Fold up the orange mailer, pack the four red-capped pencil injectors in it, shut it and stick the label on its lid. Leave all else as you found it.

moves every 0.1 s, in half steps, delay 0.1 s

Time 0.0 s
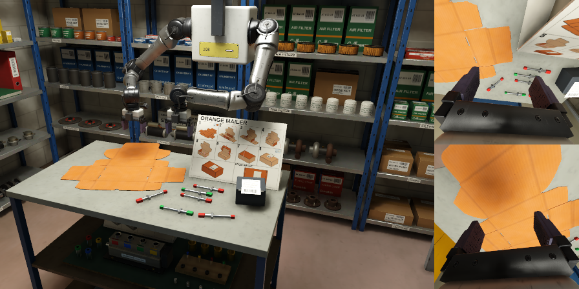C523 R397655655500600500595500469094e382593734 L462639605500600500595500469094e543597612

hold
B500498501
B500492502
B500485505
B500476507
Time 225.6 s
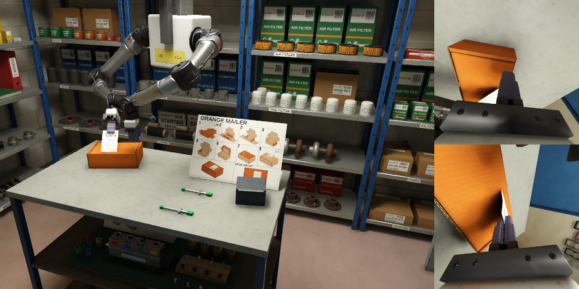C523 R371655641504565424504424435000e327608742 L402656623500600500504500400000e471571598

R496548526478500499500 L394516506
R497546525481500499500 L394516506
R503536517484500498500 L406522506500498500500e415522552
R499526512488500499500 L419528505
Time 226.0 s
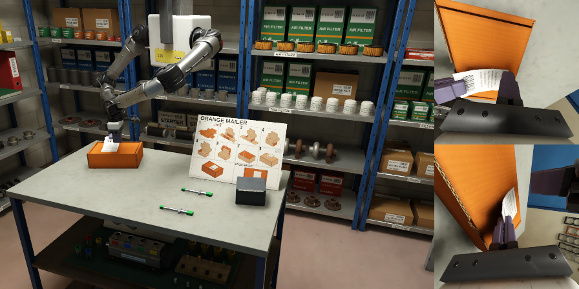C523 R371664646505553416503415447000e333615754 L381660625500600500504500400000e454576606

R498514506 L449542505
L478552503
L497546500
L500528500
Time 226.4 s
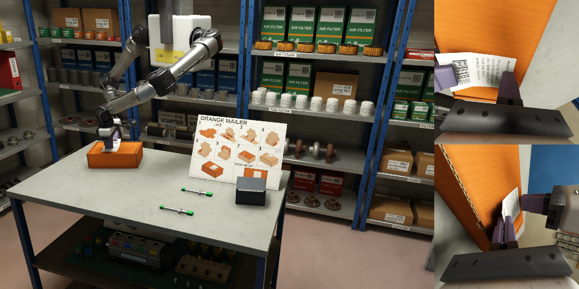C523 R371667647505550414502413450000e337618758 L372670626500600500505500400000e443584616

hold
hold
hold
R502500501500500500512
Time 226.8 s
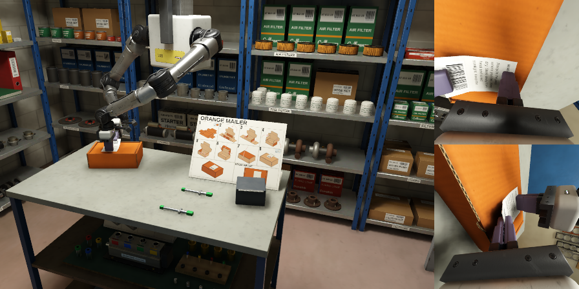C523 R371667647505550414503413450000e337618758 L372671626500600500505500400000e443585617

hold
hold
hold
hold
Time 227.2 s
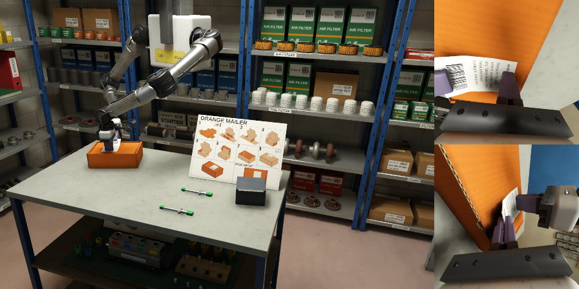C523 R371667647504550414503413450002e337618758 L372671626500600500505500400000e443585617

R500500500500500500500
hold
hold
R499494512
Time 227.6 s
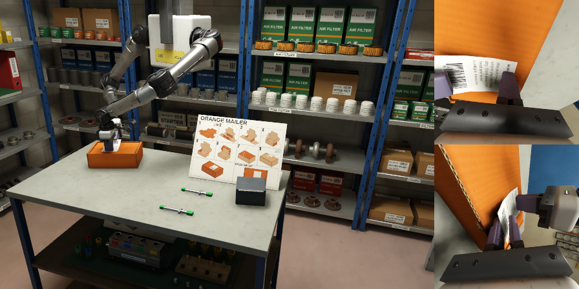C523 R371667647504550414503413450012e337618758 L372671626500600500505500400000e443585617

R498482530
R497488552497500500500e508494560
R498508568490500500500e539510588
R500540557490500500500e558524577 L502504501
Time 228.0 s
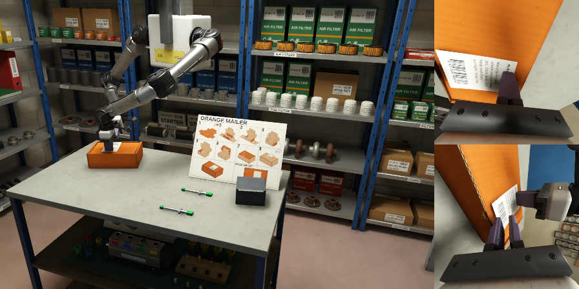C523 R370665654504549413503413451012e337617764 L372671626500600500505500400000e443585617

R499566524e567536537 L500504503
R500564493e559538501 L500504503
R502540484
R500516490 L502504511
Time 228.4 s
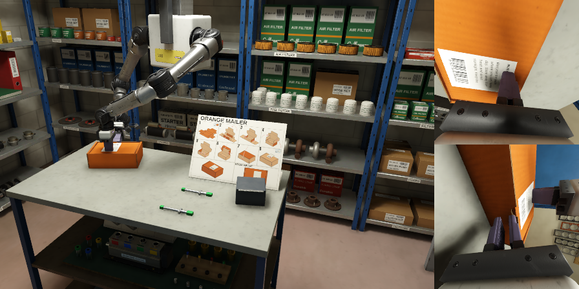C523 R371676658504545411503411455012e350623773 L372671626500600500505500400000e443585617

R499504494 L501506526
L499506546
L497506562
L496506569e485504514
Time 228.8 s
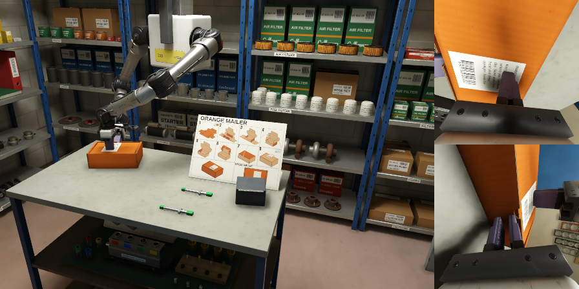C523 R370677657504545411503411455013e351625772 L372671631500600499505499400000e442585618

L498506568e484502515
L498506563
L499506556
L499498539
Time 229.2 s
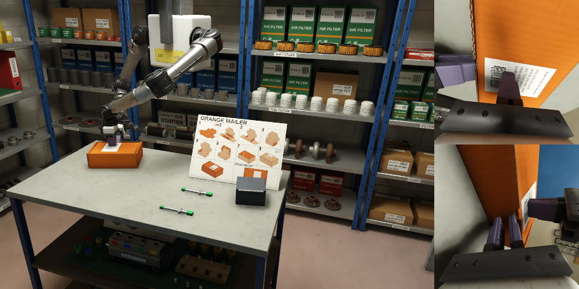C523 R370677657504545411503411455013e351625772 L371671643500600499505499400000e439586620

L500488520
L500482503
hold
hold
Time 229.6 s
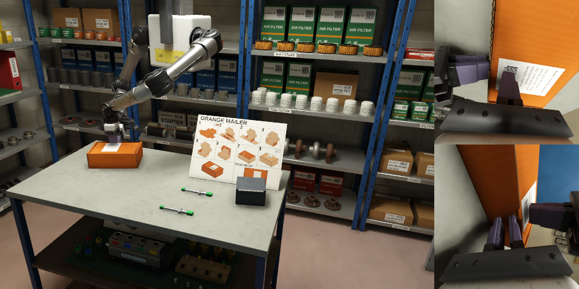C523 R370677657504545411503411455012e351625772 L371669647500600500505500400000e438585621

hold
R498482523500500500540 L504464488500500500540
R493458544501500498540 L511432475500500500540
R471436546512500501540 L529422474500500500540e531444448
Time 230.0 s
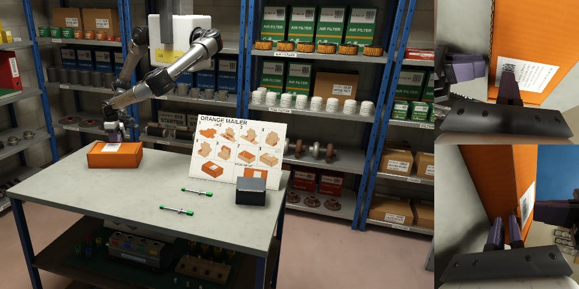C523 R370675661504546411502411454013e350624773 L372664645500600500505500400000e439584619

R452422532523500502540 L551434481500500500540e542448446
R439412525529500501540 L565438483500500500540
R442414525529500501540 L571440485500500500540
R464446518522500501540 L573442489501500498540
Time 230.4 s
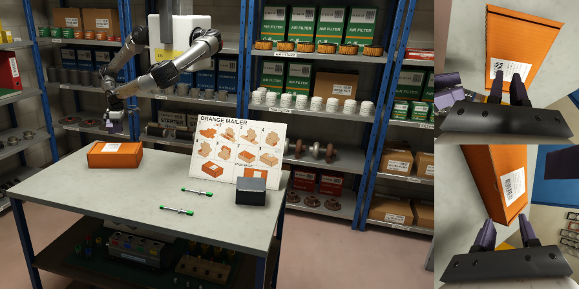C523 R360658668504559420503419441049e331607776 L383650641499600500505500400021e448573608

R488482506509500501540 L567446490501500498540
R501500498 L546466491501500498540
L518490499500500500540
L500500503500500500540
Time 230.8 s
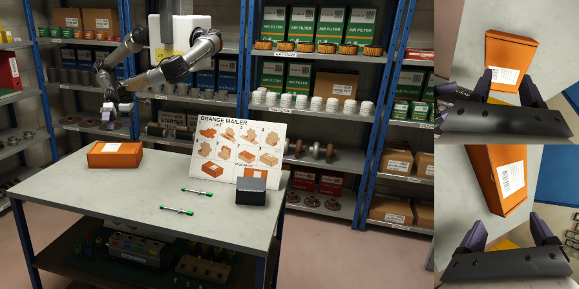C523 R358654669503564424503424436085e323599775 L394641639500600500505500400057e459566600

L499500502500500500533
hold
hold
hold
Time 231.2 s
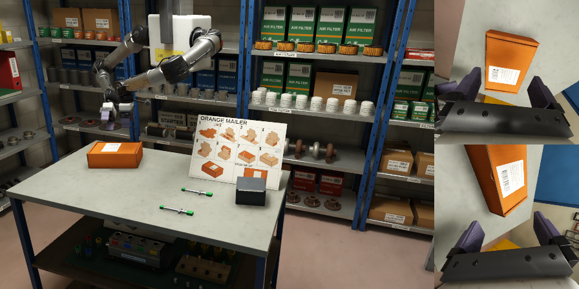C523 R357654669503564424503423436093e323599775 L394641640500600500505500400093e460566600

R500498497
hold
hold
hold
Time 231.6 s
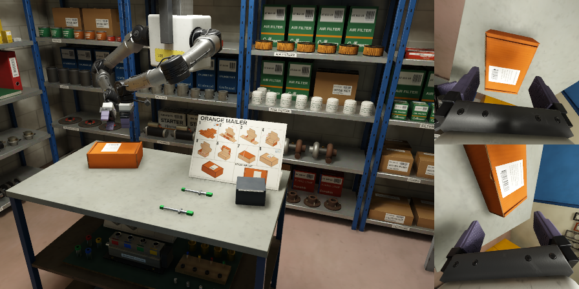C523 R357653669503564424503423436093e323599775 L394641640500600500505500400094e460566600

hold
hold
hold
hold
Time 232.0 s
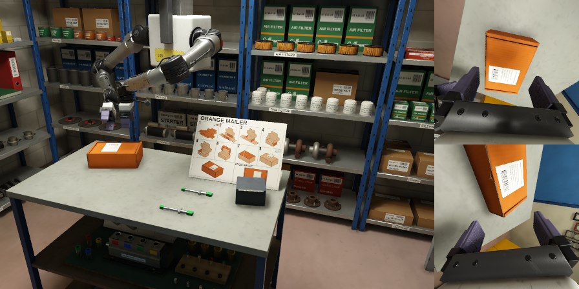C523 R357653669503564424503423436093e323599775 L394641640500600500505500400094e460566600

hold
hold
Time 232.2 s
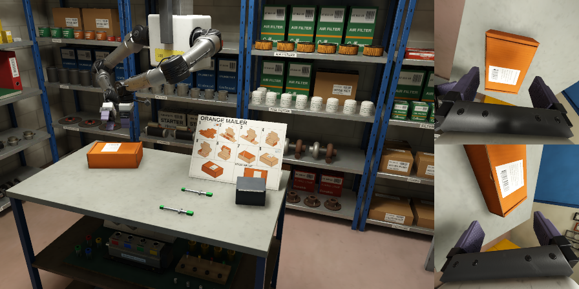C523 R357653669503564424503423436093e323599775 L394641640500600500505500400094e460566600

hold
hold
hold
hold
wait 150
done
